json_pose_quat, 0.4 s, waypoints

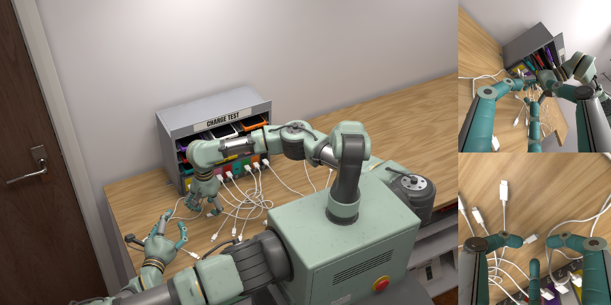R 521 127 38, 0 0 -100, 95 31 0, 41, tips 0 -29 133, 25 14 133, -25 14 133. L 436 273 139, 82 -58 -1, 1 0 100, 44, tips 0 30 147, 26 -15 147, -26 -15 146. Base. Camera -544 495 1253, 69 -30 -66, -42 -91 -3
{"right": {"position": [0.521, 0.127, 0.038], "rotation": [0.002, 0.587, 0.809, -0.002], "gripper": 0.041, "thumb": [0.000, -0.029, 0.133], "index": [0.025, 0.014, 0.133], "middle": [-0.025, 0.014, 0.133]}, "left": {"position": [0.436, 0.273, 0.139], "rotation": [0.625, 0.630, 0.329, 0.322], "gripper": 0.044, "thumb": [0.000, 0.030, 0.147], "index": [0.026, -0.015, 0.147], "middle": [-0.026, -0.015, 0.146]}, "base": [0.000, 0.000, 0.000]}

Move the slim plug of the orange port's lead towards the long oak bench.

{"right": {"position": [0.521, 0.127, 0.001], "rotation": [0.000, 0.578, 0.816, 0.002], "gripper": 0.028, "thumb": [0.000, -0.022, 0.133], "index": [0.018, 0.011, 0.133], "middle": [-0.019, 0.011, 0.133]}}
